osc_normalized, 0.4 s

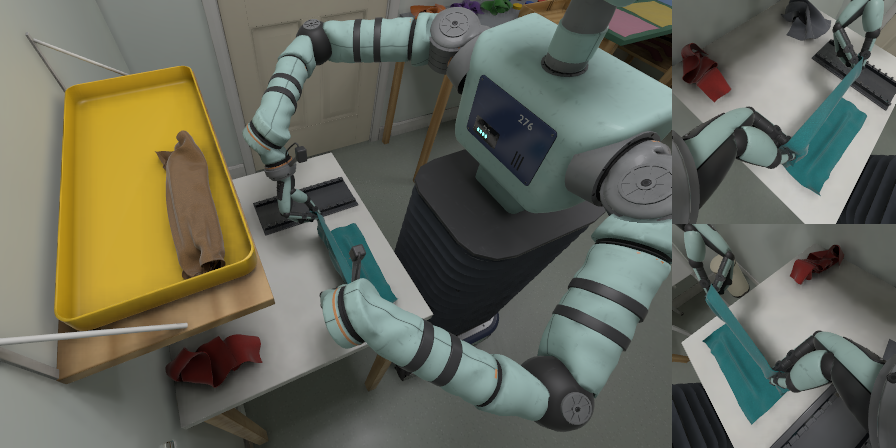R 455 -94 121, -70 31 -64, 71 38 -59, 0, tips 13 33 105, 19 39 105, 6 40 106. L 455 99 120, -70 -28 -66, -71 38 59, 0, tips 10 -36 104, 19 -39 105, 4 -41 107. Base. Camera 613 335 709, -26 -53 -80, -91 41 3

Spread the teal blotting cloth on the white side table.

[0.212, 0.001, -0.214, 0.002, -0.017, -0.009, 0.99, 0.000, 0.000, 0.000, 0.000, 0.000, 0.000, 0.000, 0.000, 0.000, 0.211, 0.000, -0.207, -0.001, -0.015, 0.009, 1.00, 0.000, 0.000, 0.000, 0.000, 0.000, 0.000, 0.000, 0.000, 0.000, 0.000, 0.000, 0.000]
